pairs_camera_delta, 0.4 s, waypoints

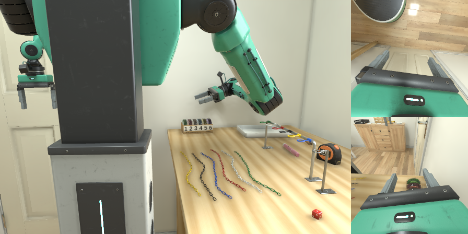R 124 -93 1183, -94 33 -5, -18 -37 91, 73. L -539 -44 889, 1 98 20, -100 1 -1, 110. Base. Camera 333, -1 -98 -20

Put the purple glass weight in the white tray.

R: position x=+79 y=+44 z=+23 rotation rx=-7.2 ry=+5.5 rz=-9.2 | L: position x=+0 y=+0 z=+0 rotation rx=+0.0 ry=+0.0 rz=-0.1 | base forward=+0 left=+0 turn_left=+0.0
